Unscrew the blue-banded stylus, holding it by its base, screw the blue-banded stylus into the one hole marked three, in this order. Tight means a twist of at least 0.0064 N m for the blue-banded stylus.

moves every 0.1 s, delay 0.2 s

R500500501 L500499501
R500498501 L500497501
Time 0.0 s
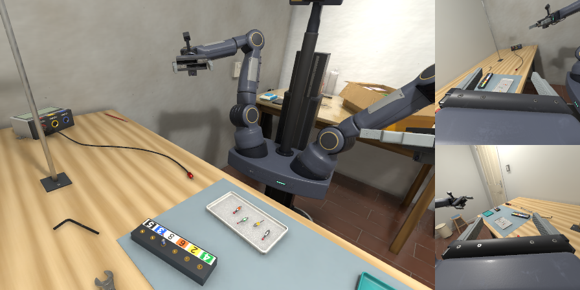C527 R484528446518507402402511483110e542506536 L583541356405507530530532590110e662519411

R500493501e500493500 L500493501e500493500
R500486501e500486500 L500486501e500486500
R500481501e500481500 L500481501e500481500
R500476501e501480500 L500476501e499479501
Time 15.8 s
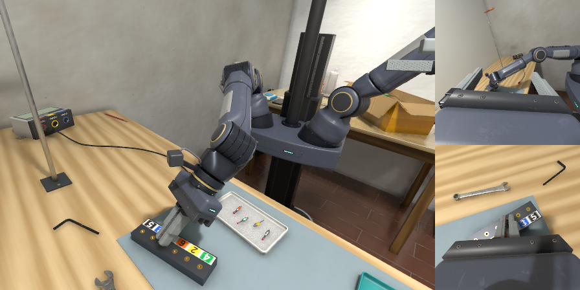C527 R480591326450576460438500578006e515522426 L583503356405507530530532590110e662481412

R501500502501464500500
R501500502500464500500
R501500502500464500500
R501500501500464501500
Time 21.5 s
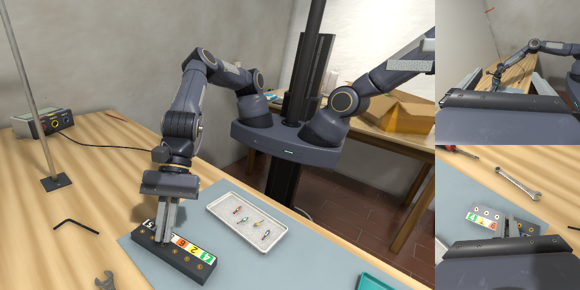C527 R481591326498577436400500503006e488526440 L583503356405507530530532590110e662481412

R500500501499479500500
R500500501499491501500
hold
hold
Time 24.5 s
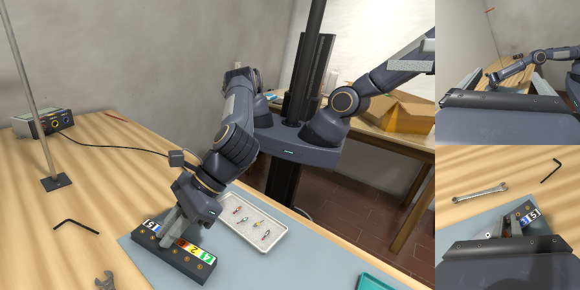C527 R480591326444576468452500587014e521533422 L583503356405507530530532590110e662481412

hold
hold
R499499502500500500497
hold
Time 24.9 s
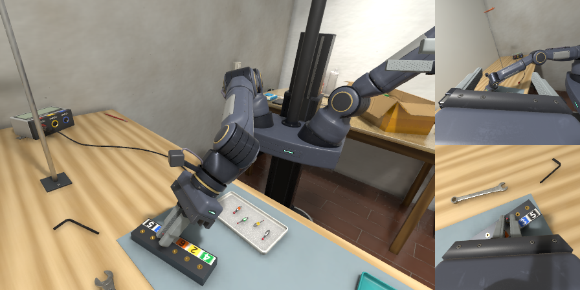C527 R480591326444576469452500588010e521533422 L583503356405507530530532590110e662481412

R499499502500500500497
hold
hold
R499499501500494500506
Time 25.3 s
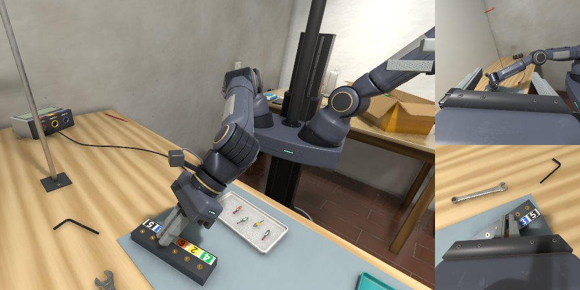C527 R480591327444577469452500587006e521533422 L583503356405507530530532590110e662481412

R499499501500484500500e487471509
R499499501499474500500
R500500501500468500500
R500500501501464500500
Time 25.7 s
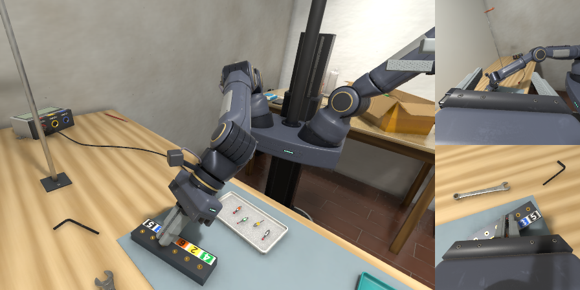C527 R480591326448577463442500581006e519527424 L583503356405507530530532590110e662481412

R501500501501464500500
R501500501500464500500
R501500501500463501500
R501500501500464501500
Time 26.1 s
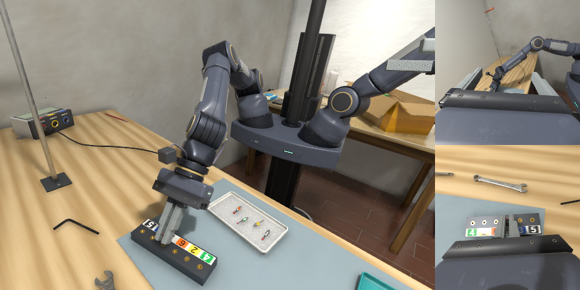C527 R481591326473577442410500543006e502518433 L583503356405507530530532590110e662481412

R501499501499464500500
R501499501499466500500
R500499501499469500500
R500499502499479501500
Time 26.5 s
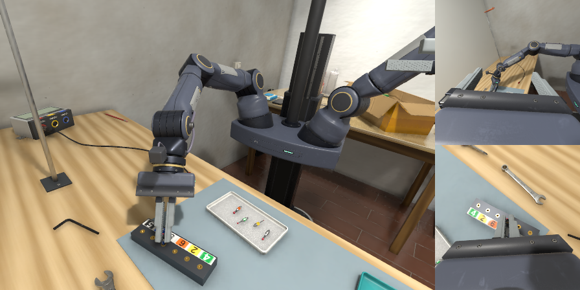C527 R481591326507577437401500489006e485531440 L583503356405507530530532590110e662481412

R500499502499490501500
hold
hold
R500500502500500500510
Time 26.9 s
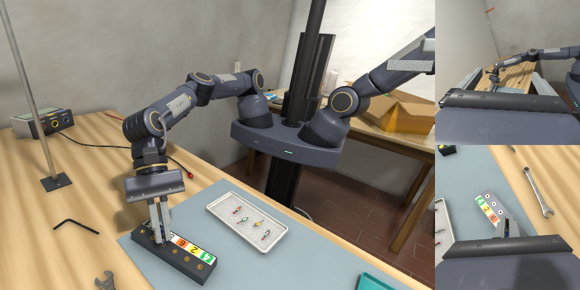C527 R481591326527577441409500458006e489542436 L583503356405507530530532590110e662481412

R500500502500500500508
hold
hold
R500498501500502500500
